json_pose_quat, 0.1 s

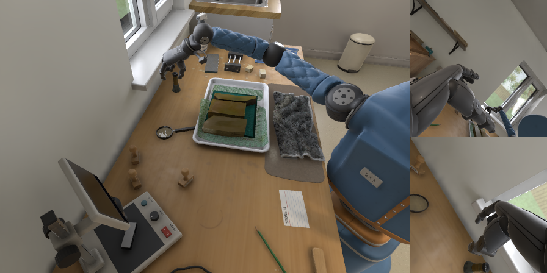R 481 -788 172, -2 -26 -97, 88 -46 10, 30, tips 16 14 124, 26 78 125, 6 43 75, -13 40 67. L 403 173 387, -30 -95 9, -92 26 -28, 96, tips 17 13 122, 29 -106 123, 6 -107 125, -18 -107 121. Camera 878 -19 705, -42 -55 -72, -81 58 2
{"right": {"position": [0.481, -0.788, 0.172], "rotation": [0.107, 0.850, 0.510, -0.077], "gripper": 0.030, "thumb": [0.016, 0.014, 0.124], "index": [0.026, 0.078, 0.125], "middle": [0.006, 0.043, 0.075], "ring": [-0.013, 0.040, 0.067]}, "left": {"position": [0.403, 0.173, 0.387], "rotation": [0.527, 0.319, -0.595, 0.517], "gripper": 0.096, "thumb": [0.017, 0.013, 0.122], "index": [0.029, -0.106, 0.123], "middle": [0.006, -0.107, 0.125], "ring": [-0.018, -0.107, 0.121]}}

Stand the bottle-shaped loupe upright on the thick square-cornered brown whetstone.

{"right": {"position": [0.451, -0.826, 0.168], "rotation": [0.124, 0.839, 0.520, -0.102], "index": [0.027, 0.078, 0.125], "middle": [0.006, 0.043, 0.074], "ring": [-0.013, 0.040, 0.066]}, "left": {"rotation": [0.527, 0.318, -0.595, 0.517]}}
